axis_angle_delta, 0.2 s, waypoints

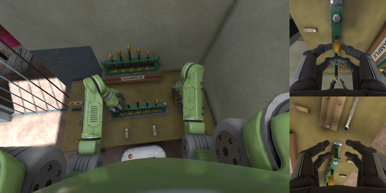R 405 -251 161, 0 1 -100, -95 -31 0, 40, tips 18 -28 147, 18 28 146, -18 28 146, -18 -28 146. L 395 94 175, 4 -28 -96, 100 0 4, 16, tips 18 14 145, 18 -19 144, -18 -5 141, -18 5 142. Base. Camera 87 -8 888, 43 -5 -90, -11 -99 0

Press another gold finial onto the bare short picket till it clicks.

right position: 0.2 0.0 0.0; rotation: -0.30 0.96 -0.02 0.2; gripper: 4.0; index: 0.0 0.0 0.0; middle: 0.0 -0.1 0.0; ring: 0.0 -0.1 0.0
left position: -0.4 0.0 -1.8; rotation: -0.54 0.84 -0.11 1.3; gripper: 0.2; thumb: 0.0 -2.4 -1.2; index: 0.0 3.6 -1.7; middle: 0.0 2.3 -1.5; ring: 0.0 -2.3 -1.5
base: 0.0 0.0 0.0
